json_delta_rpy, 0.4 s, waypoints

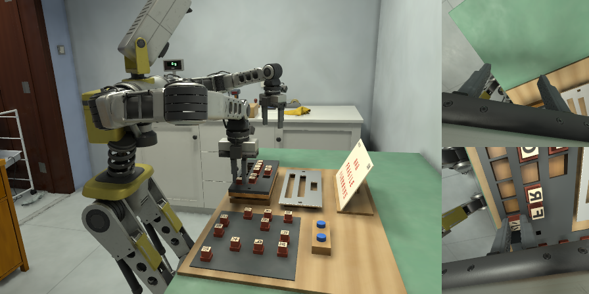R 372 -95 76, 0 0 -100, 100 -8 0, 16. L 455 323 153, 0 0 -100, 70 -71 0, 80. Base. Camera 505 -1027 448, -19 94 -28, 98 18 -5

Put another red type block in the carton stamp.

{"right": {"position": {"x": 0.9, "y": -0.4, "z": -1.0}, "grip": 0.28}, "left": {"position": {"x": 0.2, "y": 0.0, "z": -0.1}}}
